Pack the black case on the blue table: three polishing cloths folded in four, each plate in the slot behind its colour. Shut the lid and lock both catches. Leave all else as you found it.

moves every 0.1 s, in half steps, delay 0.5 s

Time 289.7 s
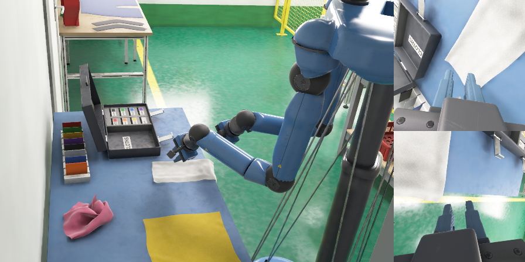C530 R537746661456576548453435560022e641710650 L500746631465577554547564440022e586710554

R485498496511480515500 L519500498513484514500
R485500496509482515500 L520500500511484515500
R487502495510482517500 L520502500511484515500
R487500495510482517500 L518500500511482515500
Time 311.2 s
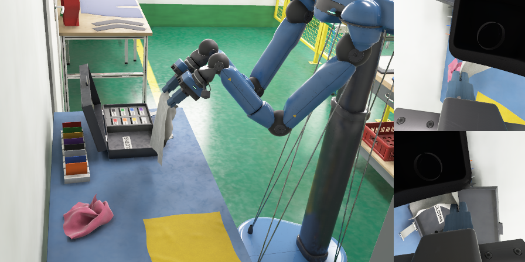C530 R485688653433570476431429484002e577698698 L491688628429571493569571516002e593697623

R559502510 L560502508
R559502510 L559502510
R561502510 L561502510
R562500508 L561502510
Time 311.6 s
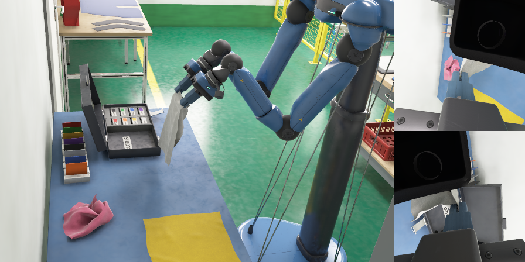C530 R498688655433570476431429484002e584702701 L504688630429570493569571516002e601701623

R562502508 L561502510
R557510511 L557510509
R555518513 L555518511
R555522513 L555522513
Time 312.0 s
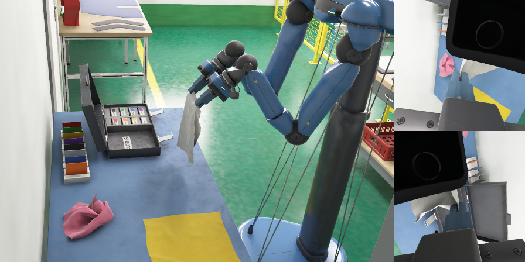C530 R512689657433570476431429484002e593706704 L517689632429570493569571516002e611705623

R555524511 L555524513
R555526513 L555524513
R551528512 L551528512
R535542508501500496500 L535542508501500496500
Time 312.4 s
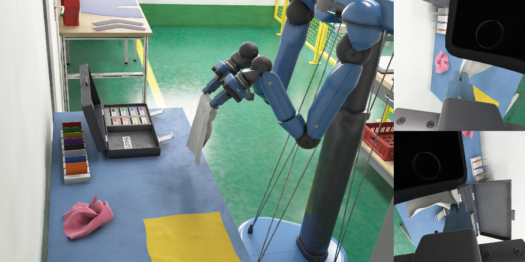C530 R525690660433570476431429484002e602708708 L531690634429570493569571516002e621708622

R518556504502500492500 L517556506502500492500
R508562502502500490500 L508562502502500490500
R504562501502500490500 L504562501502500490500
R498562500503500488500 L498562500503500488500
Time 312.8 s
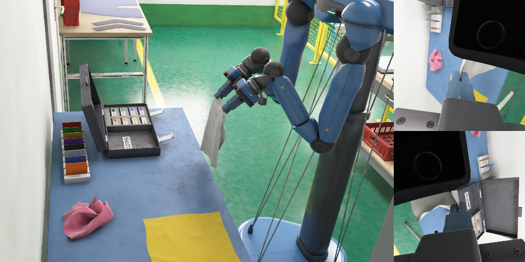C530 R537696662433570476431429484002e613710718 L543696637429570493569571515002e635710619

R492562498503500486500 L494562499503500486500
R490560498503500486500 L488560497503500486500
R484556496503500486500 L484558496503500486500
R473548494503500486500 L473548494503500486500
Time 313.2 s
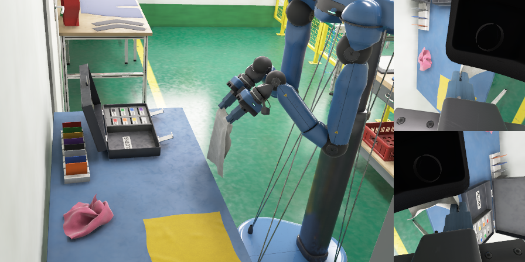C530 R541708663437574477427433484002e620710726 L547708638433574494573567516002e645710614

R461542491504500484500 L461540491504500484500
R457540490504500484500 L455540490504500484500
R455538490503500486500 L455540490503500486500
R455538490503500486500 L457538490503500486500
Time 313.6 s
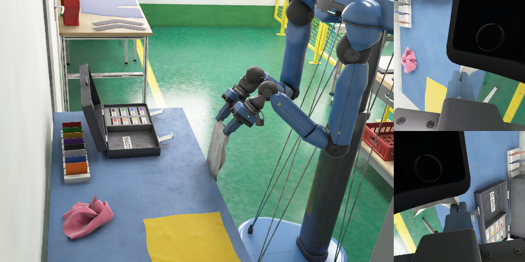C530 R539722663445581479421441482002e622710727 L545722638441581495579559518002e646710614

R457538490503500486500 L457536490503500486500
R459538491503500486500 L457536490503500486500
R457538490503500486500 L457538490503500486500
R457538490503500488500 L457540490503500488500
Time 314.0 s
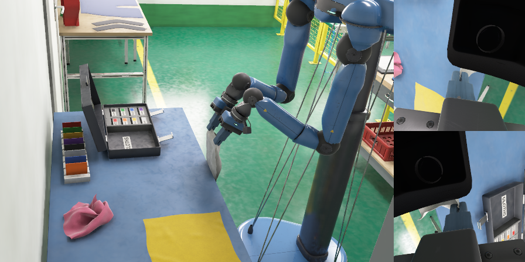C530 R531732661454587481415451481002e616710720 L536732636451587497585549519002e638710617

R457538490503500488500 L457540490503500488500
R459538491502500490500 L459538491503500488500
R459538492502500490500 L460538489502500490500
R459538492502500490500 L459538491502500490500
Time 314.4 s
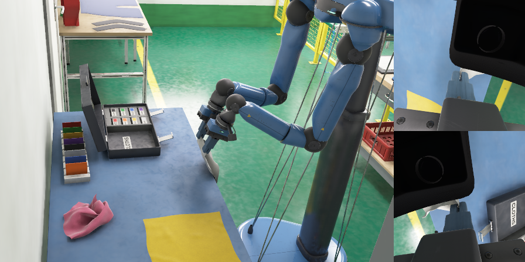C530 R521741659464592483410461480002e606709714 L526740634460592500590539520002e627709619

R457538490502500490500 L459538491502500490500
R457538490500500490500 L457538490502500490500
R457536490500500490500 L455538490502500490500
R453532489501500494500 L453530489501500494500
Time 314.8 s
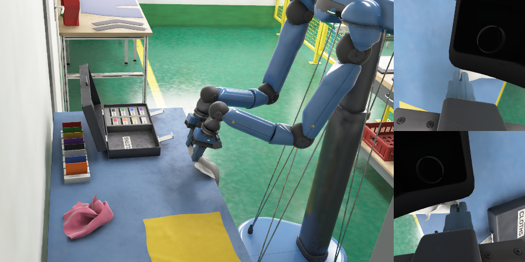C530 R511750656472595485407470479002e595707708 L517750631469595502593530521002e615707620

R447526488501500496500 L449524488501500496500
R447522488 L447522488
R449520488500500498500 L447520488500500498500
R457516490 L457518490
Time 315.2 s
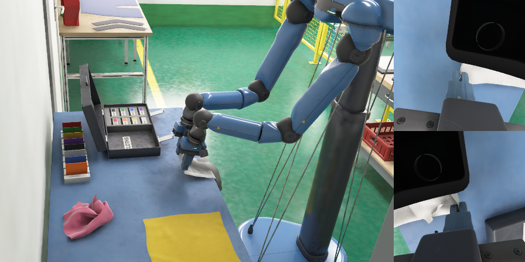C530 R502759654481597486405478479002e584702703 L507759629477597503595522521002e602702620

R469512493500500498500 L469512493500500498500
R484506496 L486506497
hold
L502498500
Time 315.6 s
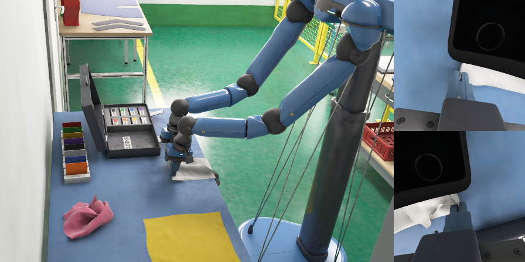C530 R490765652484598487404481478002e571694697 L495765626480598504596518522002e587693620

hold
hold
hold
hold
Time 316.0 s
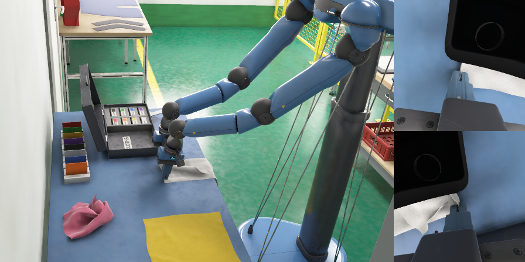C530 R484768650485598487404483478002e560685692 L490768625482598504596517522002e576684619

hold
hold
hold
hold
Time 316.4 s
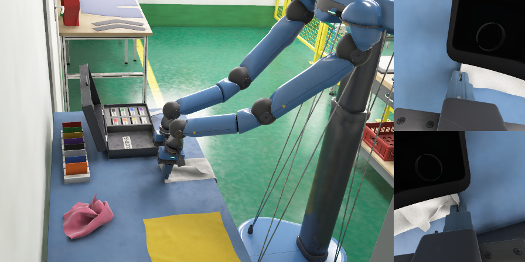C530 R484767650485598487404482478002e561685693 L490767625481598504596517522002e576684619

hold
hold
R500500502500500500522 L500500500500500500522
hold
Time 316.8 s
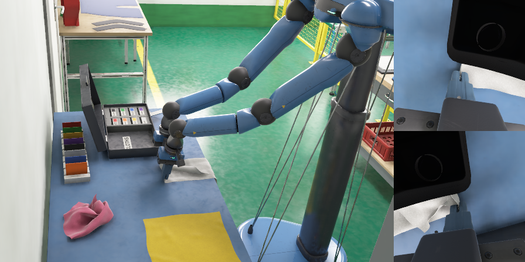C530 R484767650485598487404483478002e561685693 L490767625481598504596517522002e576684619

R502502500 L500500500
R500504500 L500504500
R498506500 L498506500
R494504499500500502500 L496504499500500502500
R492504498499500504500 L494504499499500504500
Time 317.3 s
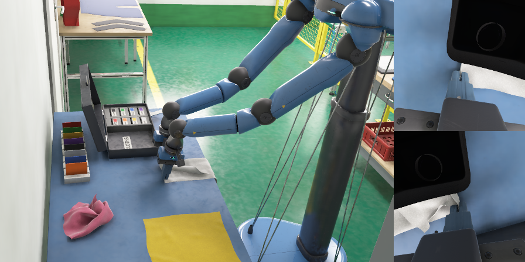C530 R484767650485598487404483478002e561685693 L490767625481598504596517522002e576684619

R488502497499500506500 L488504497499500506500
R482500496498500508500 L482500496498500508500
R479498495498500510500 L479498495498500510500
R481494495498500510500 L479496495498500510500
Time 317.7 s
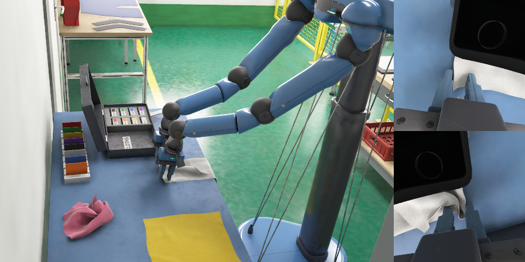C530 R484768650485598487404483478024e560684692 L489768625481598504596517522024e575683619

R487480495498502510500 L486480497498500510500
R495462497498502510500 L496462499498500510500
R512454503499500512500 L512452503497500512500
R523450505498500516500 L523450505496500516500
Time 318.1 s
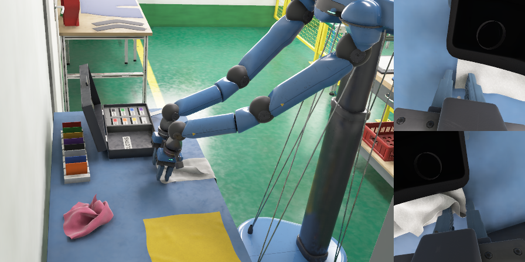C530 R481769650481597486405478478024e559683692 L487769625477597503595522521024e574682619

R525458506497500514500 L525458506497500514500
R513478505 L514476503
R502496500
L498504500500500500500
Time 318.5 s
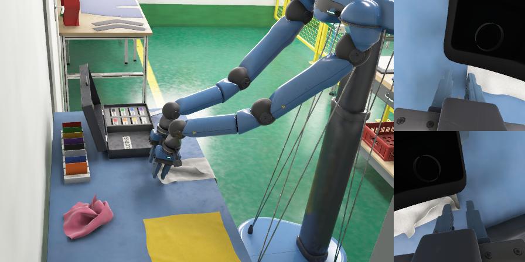C530 R478765649474595485407471479024e562686693 L483765624470595502593529521024e578685619

R498502500
hold
hold
hold
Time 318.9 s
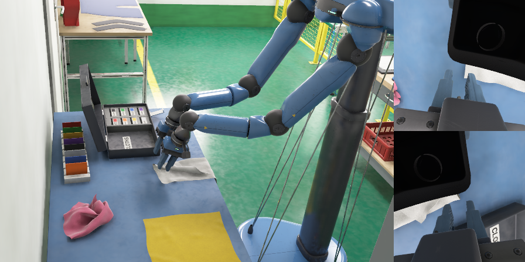C530 R482756650465592484410462480024e572695697 L488756625462592500590538520024e589695620

R504498501 L501496502
L501496502
hold
hold
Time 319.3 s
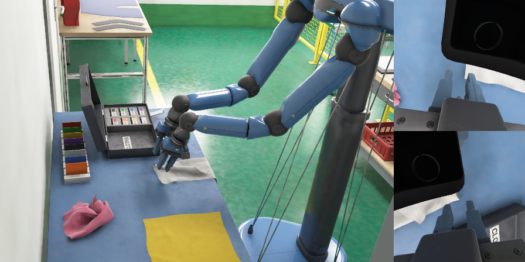C530 R482757650466593484409463480024e572695697 L487757625462592500590537520024e590695620

R502498500
R501498502500500502540 L502500500500500500540
R511494505499500506540 L511494505499500504540
R527486508498500510540 L527486508498500510540
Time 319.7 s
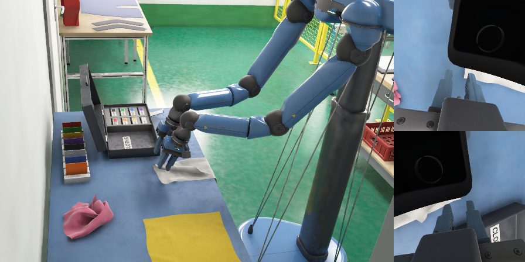C530 R482756650466592484409463480024e573695698 L488756625462592500590538520024e590695620

R546478515496500516540 L546478515496500518540
R559470520495500521540 L559470520495500523540
R567468522494500525540 L566468524494500525540
R567468522494500527538 L566468524494500525540
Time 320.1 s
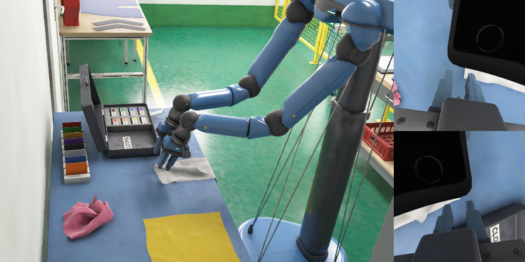C530 R482756650465592483410462480024e573696698 L488756625462592500590538520024e590695620

R563476521494500525500 L565476521494500525500
R561486520494500525500 L561486518494502525500
R561494520494500525500 L560494518496502526500
R561498518492498525500 L561498520496500526500
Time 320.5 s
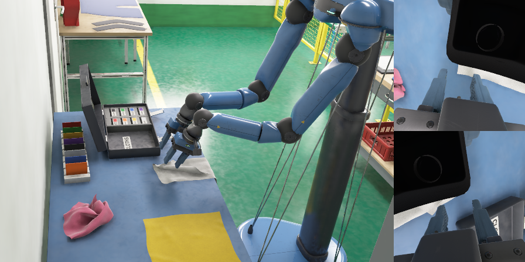C530 R491752653455587481415452481050e587704704 L497752628451587498585549519048e605703620

R561500518492498525500 L563500521494500525500
R561502518494500525500 L561500518494502525500
R561502518494500525500 L561502518496502526500
R561502518494500525500 L561502520496500526500
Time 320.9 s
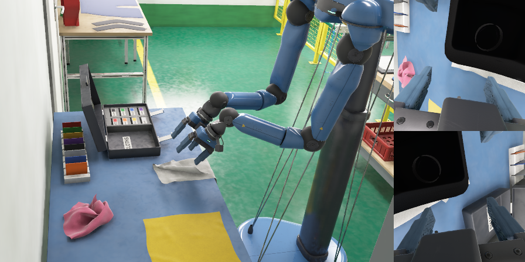C530 R506746658439576477426435483088e608710715 L512746633435576494574565516088e628709619

R561500518494500525500 L559500520494500525500
R560500518494498525500 L560502518494500525500
R551514518494498525500 L552516516494500525500
R540534515494500525500 L540534513494500525500
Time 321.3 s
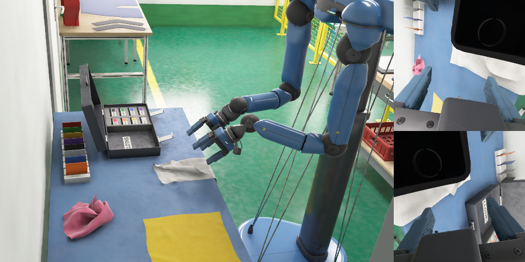C530 R520746662426561474440421487088e625710728 L525746637421561492560579513088e647710614

R532546512494500525500 L532544514494500525500
R529550509492500525500 L528548513494500525500
R523554507492500525500 L522552511494500525500
R516558504495500523500 L515560507497500522500
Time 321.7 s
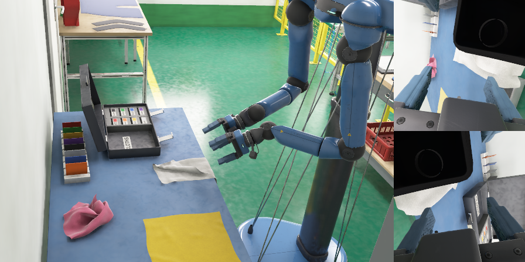C530 R534746666415545471456411490088e635706742 L539746641411544490544589510088e659708605

R510564502495500519500 L509566504497502520500
R504570499496500518500 L503570503496500518500
R502564499496500516500 L502564500497500514500
R500550500497500512500 L500552500497500512500
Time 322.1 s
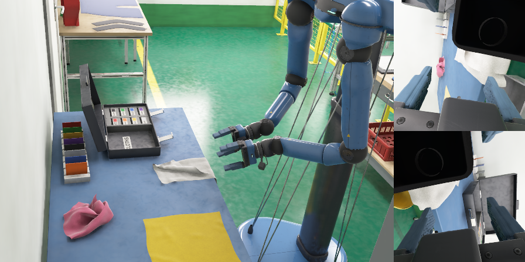C530 R542755669409526469474404494088e633705748 L547755644404526488525597505088e657708601

R500532502499500506500 L500534500
R500514500 L500514500500500502500
L502504499
hold
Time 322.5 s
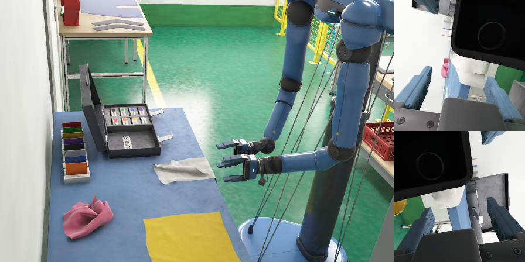C530 R545772669406508468493400498088e624709735 L550771646401508488507600502088e644710612

hold
hold
hold
R498502501 L498502500
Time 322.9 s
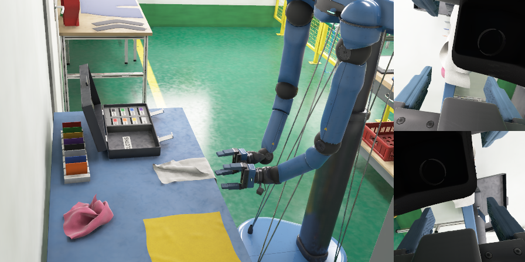C530 R545777669405503468497400499088e621710729 L550777646401503488503600501088e639710618

R496502501 L498502500
R498500500 L498500500
hold
hold
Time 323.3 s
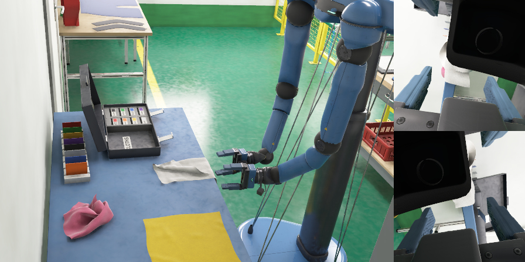C530 R545777669405503468497400499088e621710729 L550777646401503488503600501088e639710618

R477478493498494501500 L475492500500494502500
R454458487497490503500 L451486499500490502500
R445470489500492502500 L442490495500492502500
R451490491 L447498490
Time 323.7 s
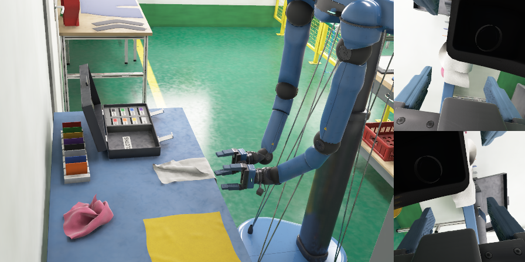C530 R544778669405504468497400499088e621710729 L549778645401503488503600501088e639710618

R464496494 L463498491
R481496495 L481496494
R494490499 L494490499
R502484500 L501484502
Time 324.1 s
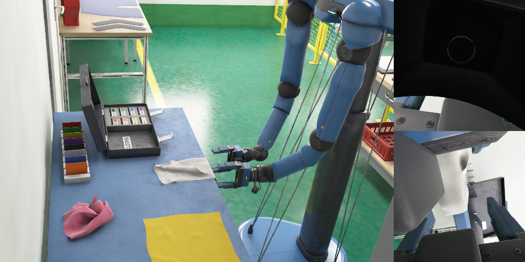C530 R538772668407502464498400500088e623710730 L542776645401502484502600501088e635710621

R510486502 L516484504
R518490504 L525486506
R518486504 L527484506
R518484504 L525480506
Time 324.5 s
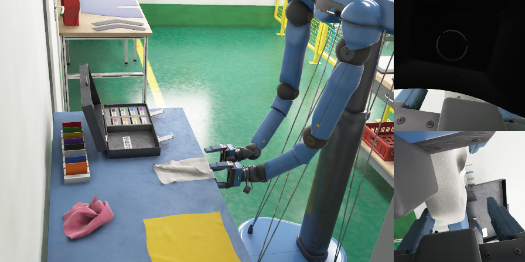C530 R531771666407502463498400500088e622710727 L535775644401502483501600501088e630709625

R516482502 L523478505
R514482503 L521474505
R510480502 L518470504
R508478502 L512468503
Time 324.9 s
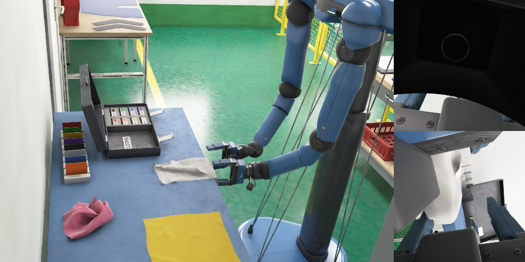C530 R533768667407502463498400500088e624710730 L539772645401502483502600501088e635710621

R504476501 L508468502
R504478501 L506470501
R502488500 L502480500
R500496500
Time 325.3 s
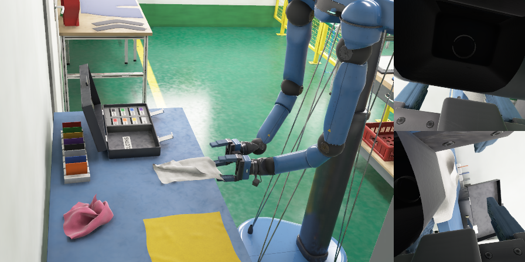C530 R537764668407502463498400500088e628709736 L544766646401502483502600501088e643710614

hold
hold
hold
R496502499
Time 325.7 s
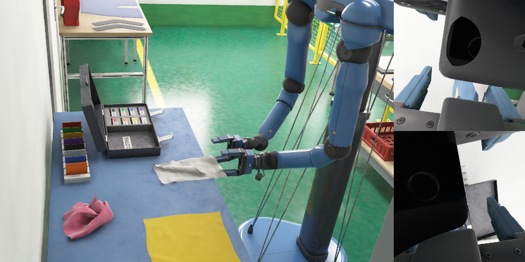C530 R538760668407502463498400500088e630708738 L546760646401502483502600501088e646710610

R492506498
R488504497
R484502496
hold
R498500500
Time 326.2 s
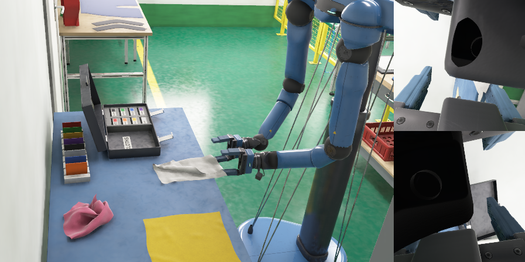C530 R537760668407502463498400500088e630708738 L545760646401501483501600501088e647710610

hold
hold
hold
hold
